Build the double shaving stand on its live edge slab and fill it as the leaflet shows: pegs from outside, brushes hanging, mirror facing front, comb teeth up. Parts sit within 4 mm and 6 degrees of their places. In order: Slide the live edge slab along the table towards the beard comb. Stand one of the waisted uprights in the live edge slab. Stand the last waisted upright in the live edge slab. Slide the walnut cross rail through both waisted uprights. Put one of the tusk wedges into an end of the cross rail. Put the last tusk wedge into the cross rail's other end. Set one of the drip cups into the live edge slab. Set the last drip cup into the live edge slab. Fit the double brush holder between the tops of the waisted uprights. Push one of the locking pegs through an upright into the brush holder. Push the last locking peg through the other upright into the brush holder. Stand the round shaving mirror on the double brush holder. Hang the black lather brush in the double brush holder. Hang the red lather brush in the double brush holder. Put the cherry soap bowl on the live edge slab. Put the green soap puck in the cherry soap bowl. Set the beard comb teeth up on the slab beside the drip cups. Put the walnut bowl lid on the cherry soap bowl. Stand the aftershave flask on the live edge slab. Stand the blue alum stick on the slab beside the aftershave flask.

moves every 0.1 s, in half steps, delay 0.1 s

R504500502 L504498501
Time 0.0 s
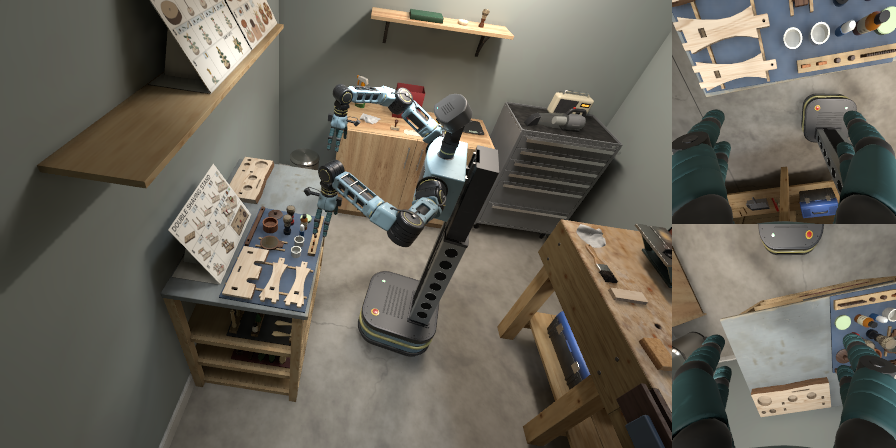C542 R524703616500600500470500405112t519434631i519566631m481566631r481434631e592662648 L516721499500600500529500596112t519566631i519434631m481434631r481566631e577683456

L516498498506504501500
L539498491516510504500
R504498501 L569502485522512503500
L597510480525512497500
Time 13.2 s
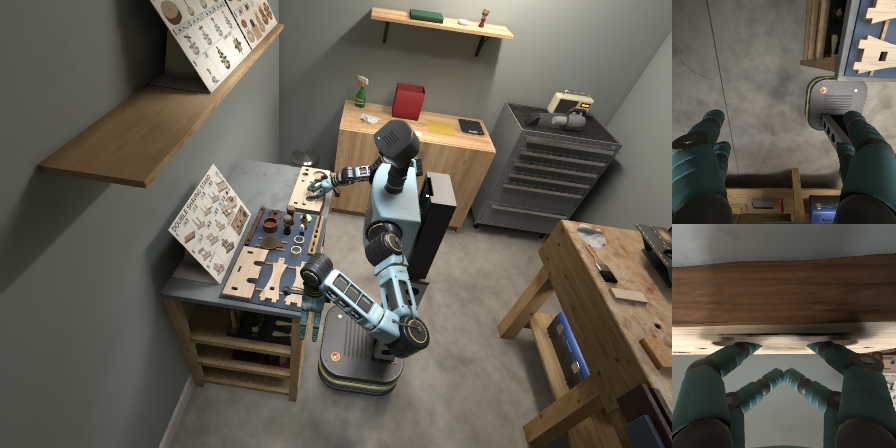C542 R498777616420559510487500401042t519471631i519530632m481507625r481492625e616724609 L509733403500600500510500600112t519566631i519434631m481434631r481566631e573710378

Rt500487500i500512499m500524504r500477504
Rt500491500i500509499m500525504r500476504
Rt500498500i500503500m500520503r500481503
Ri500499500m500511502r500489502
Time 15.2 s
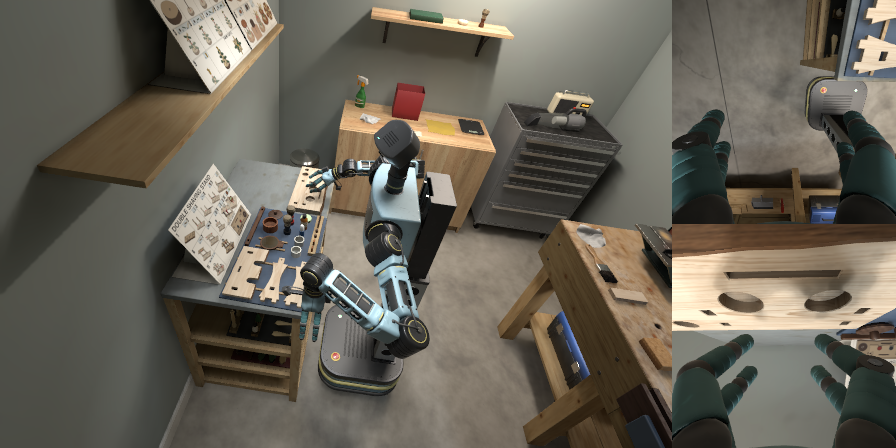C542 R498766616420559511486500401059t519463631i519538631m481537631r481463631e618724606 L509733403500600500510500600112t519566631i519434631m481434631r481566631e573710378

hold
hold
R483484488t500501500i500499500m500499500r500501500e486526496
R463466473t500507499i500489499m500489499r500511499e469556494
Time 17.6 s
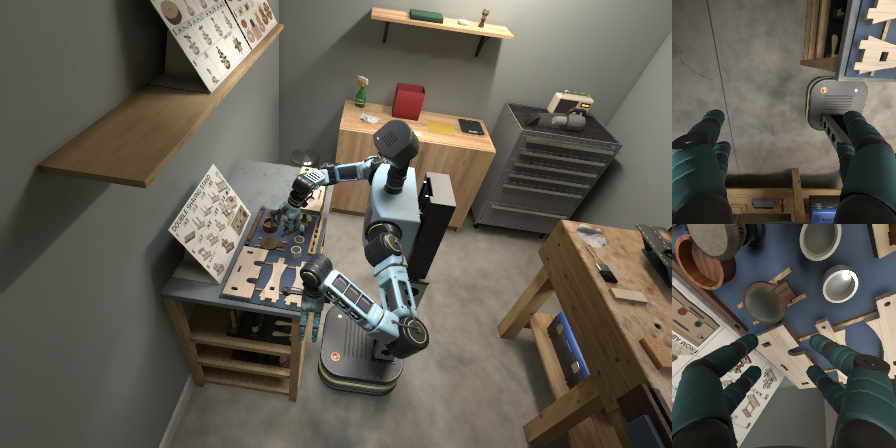C542 R473752513466593487575519437049t519468631i519532631m481533631r481468631e518730588 L509733403500600500510500600112t519566631i519434631m481434631r481566631e573710378

R553540372517454476500e462478388
R562544377517454476500e472474391
R569548388515456476500
R575550401515458476500
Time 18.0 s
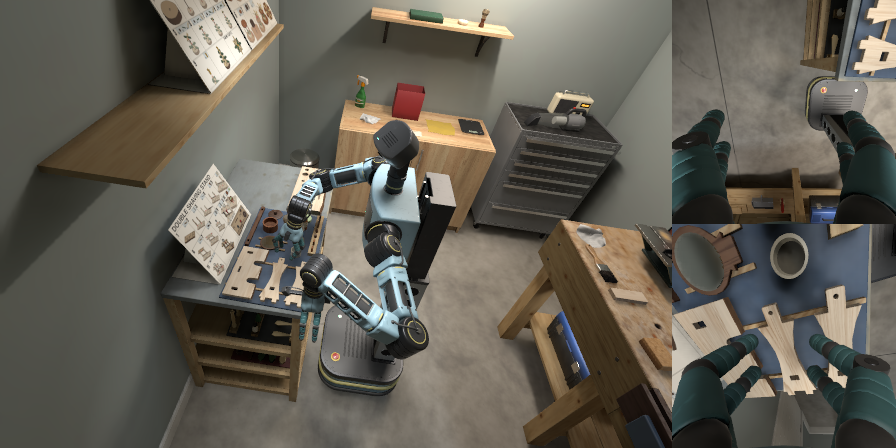C542 R484761487486599494594511467049t519468631i519532631m481533631r481468631e509725563 L509733403500600500510500600112t519566631i519434631m481434631r481566631e573711378

R573546417513464477500
R562538437510470481500e505488430
R544524459505480489500e502484456
R523512481e499486480
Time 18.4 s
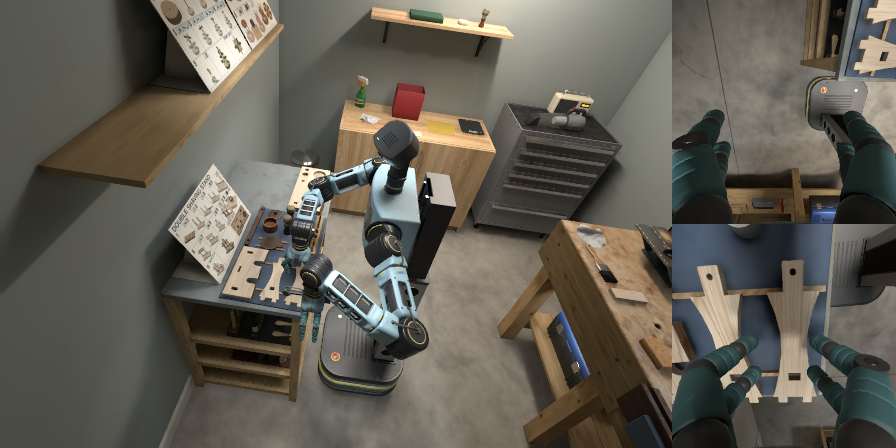C542 R495768475499600501599501486049t519468631i519532631m481533631r481468631e510723549 L509733403500600500510500600112t519566631i519434631m481434631r481566631e573710378

hold
hold
hold
hold
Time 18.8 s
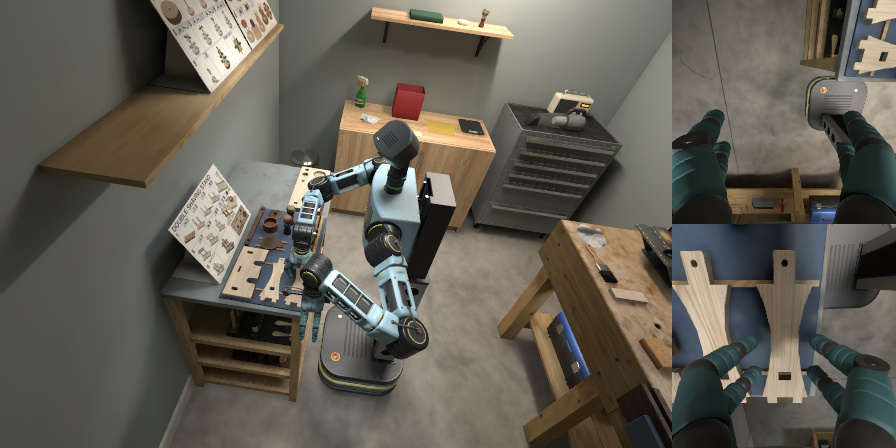C542 R495769474499600500599501488049t519468631i519532631m481533631r481468631e509723549 L509733403500600500510500600112t519566631i519434631m481434631r481566631e573710378

R502516502
R504534502498500498500
R504546502
R502544502
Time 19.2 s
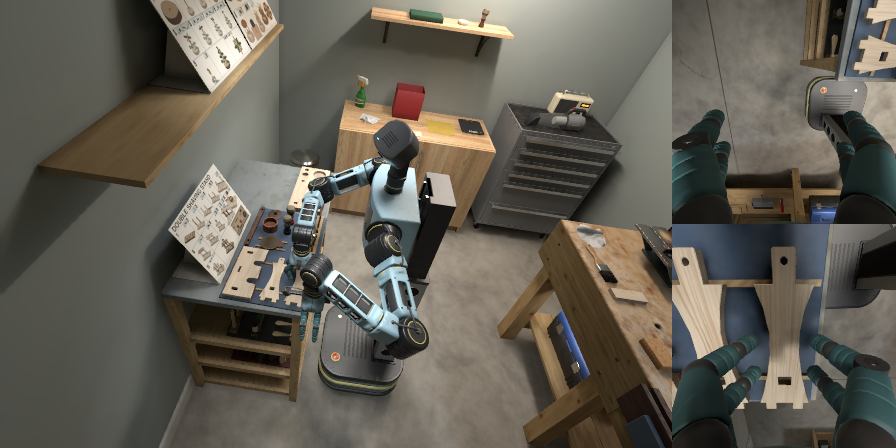C542 R496772474500600500599500488049t519468631i519532631m481533631r481468631e510724549 L509733403500600500510500600112t519566631i519434631m481434631r481566631e573710378

R502540502
R502534500
R502522502
hold
